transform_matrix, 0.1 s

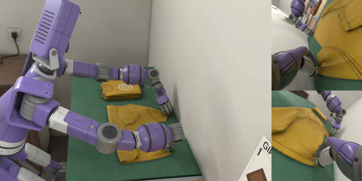R 654 -149 16, 16 5 -99, -5 100 4, 0, tips 17 43 122, 21 58 125, 4 55 123, -12 53 122. L 717 167 17, 42 -8 -90, 3 100 -7, 0, tips 16 -43 122, 20 -57 125, 4 -55 124, -12 -53 122. Base. Camera 304 -1241 985, 14 86 -50, 99 -14 4
right matrix: -0.986 -0.049 0.156 0.654 -0.042 0.998 0.051 -0.149 -0.159 0.044 -0.986 0.016; gripper: 0.000; thumb: 0.017 0.043 0.122; index: 0.021 0.058 0.125; middle: 0.004 0.055 0.123; ring: -0.012 0.053 0.122
left matrix: -0.907 0.029 0.421 0.717 -0.004 0.997 -0.077 0.167 -0.422 -0.072 -0.904 0.017; gripper: 0.000; thumb: 0.016 -0.043 0.122; index: 0.020 -0.057 0.125; middle: 0.004 -0.055 0.124; ring: -0.012 -0.053 0.122
base: 0.000 0.000 0.000

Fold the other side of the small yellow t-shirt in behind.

right matrix: -0.983 -0.050 0.178 0.653 -0.044 0.998 0.040 -0.150 -0.180 0.032 -0.983 0.018; gripper: 0.001; thumb: 0.017 0.052 0.119; index: 0.020 0.050 0.122; middle: 0.004 0.054 0.123
left matrix: -0.901 0.021 0.433 0.715 -0.006 0.998 -0.061 0.167 -0.434 -0.058 -0.899 0.026; thumb: 0.017 -0.053 0.118; index: 0.020 -0.048 0.122; middle: 0.005 -0.054 0.123; ring: -0.012 -0.052 0.122
